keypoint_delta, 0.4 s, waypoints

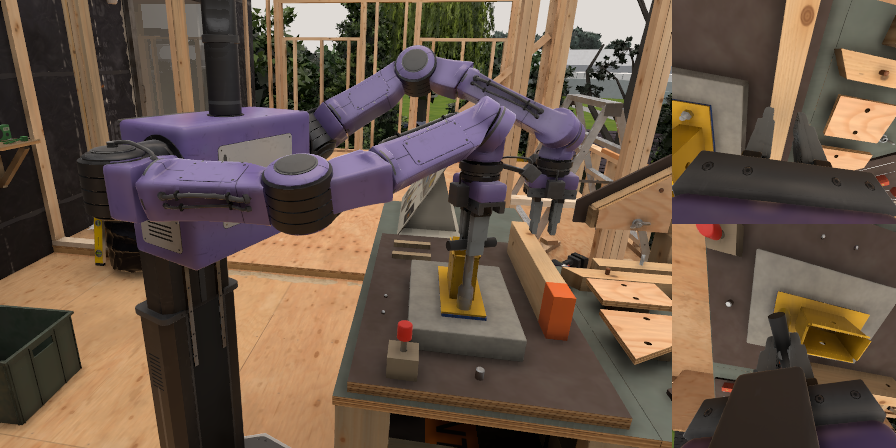R 243 303 739, 0 100 0, -24 0 97, 17. L 457 336 927, 0 100 0, 98 0 -18, 27. Base. Camera 504, 0 34 94, 100 -1 0

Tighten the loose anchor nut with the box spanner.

R500499500477499522522499479 L500499500 B500500500
